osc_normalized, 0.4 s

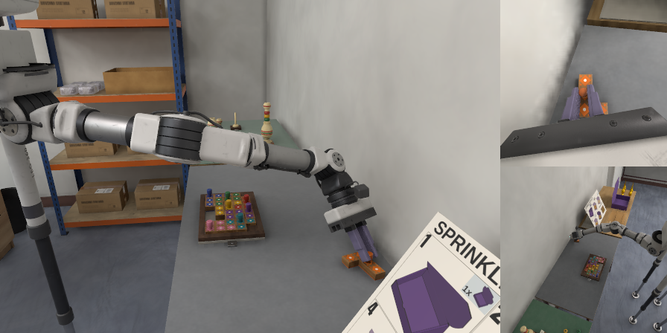R 958 -206 38, 26 -59 -76, -92 -40 0, 15. Base. Camera 593 -802 507, 15 92 -36, 99 -16 -1

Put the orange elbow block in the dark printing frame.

[-0.003, 0.003, 0.134, 0.000, 0.000, 0.000, 1.00, 0.000, 0.000, 0.000]
